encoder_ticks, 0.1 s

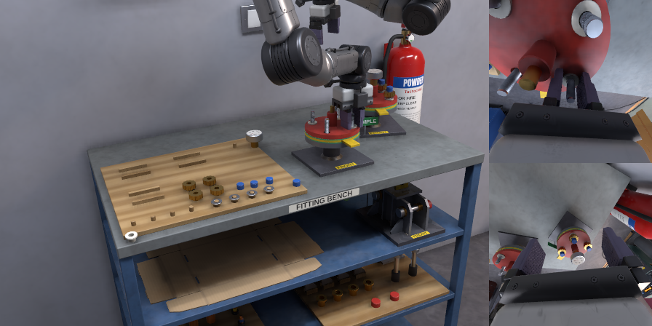R joints 8 22 -22 112 15 -108 0, 417 -243 292, 10 -13 -99, 43 -89 16, 94. L joints -18 -7 -57 85 -19 -82 54, 99 -114 118, 0 0 -100, -7 -100 0, 26. Torso joints 715. Base. Camera -942 685 609, 83 -37 -42, -44 -90 -6
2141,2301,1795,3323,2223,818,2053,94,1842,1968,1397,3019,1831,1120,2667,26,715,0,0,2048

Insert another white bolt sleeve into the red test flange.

2141,2301,1795,3323,2223,818,2053,94,1842,1968,1397,3019,1831,1120,2667,41,715,0,0,2048
